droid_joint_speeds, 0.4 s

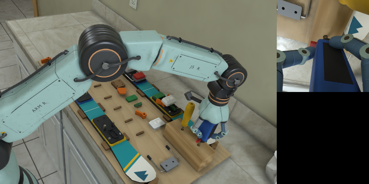R joints 24 35 63 3 72 -11, 561 -243 153, 4 -2 -100, 97 -22 4, 36, tips 0 -19 142, 31 2 143, -16 24 143. Torso joints 279. Base. Camera -21 -519 750, 53 58 -62, 80 -59 13

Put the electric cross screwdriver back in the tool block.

[0.00, 0.00, 0.01, 0.00, -0.01, 0.00, 0.75, 0.000, -0.086, 0.053, 0.133, 0.037, 0.097, -0.096, 0.093, 0.096, 0.000, 0.000, 0.000, 0.000]
